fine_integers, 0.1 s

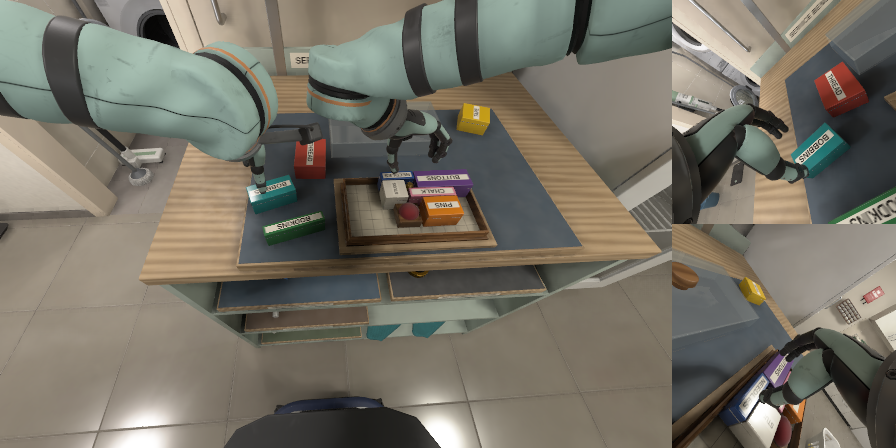R 559 -159 97, -1 -23 -97, 22 -95 22, 55, tips 12 6 105, 18 73 105, 4 74 106. L 541 101 97, -1 1 -100, -94 -35 0, 53, tips 13 -7 105, 18 -72 106, 3 -72 105. Base. Head -3 39. Camera 235 -4 404, 55 -4 -83, -5 -100 2
55884,-15923,9675,28953,3240,-459,5520,1242,566,10458,1782,7340,10548,387,7352,10569,54094,10122,9681,-25769,17905,140,5263,1275,-689,10455,1782,-7211,10552,308,-7212,10537,0,0,0,-569,6768

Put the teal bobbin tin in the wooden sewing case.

58928,-19067,9943,29019,5433,-592,7328,1250,-385,10443,1781,8190,10537,388,8194,10554,55072,7087,8970,-25772,17943,37,5282,1287,-614,10454,1777,-7163,10549,312,-7233,10540,1,2,-1,-565,6767
